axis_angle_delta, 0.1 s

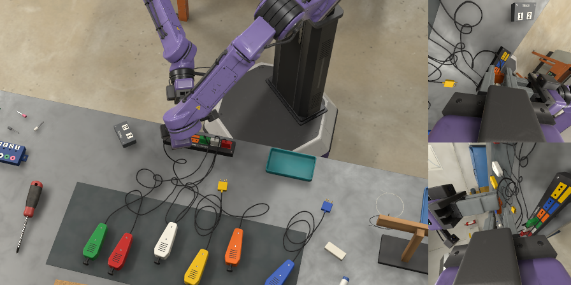R 501 293 119, 40 84 -36, -6 -37 -93, 20. L 539 301 122, -6 -38 -92, -33 -87 38, 24. Camera 908 1184 1755, -24 -43 -87, -86 51 -2

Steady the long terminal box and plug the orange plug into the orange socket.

right position: 0.4 0.8 -0.3; rotation: 0.25 -0.25 -0.94 0.1
left position: 0.0 0.0 0.0; gripper: 0.0
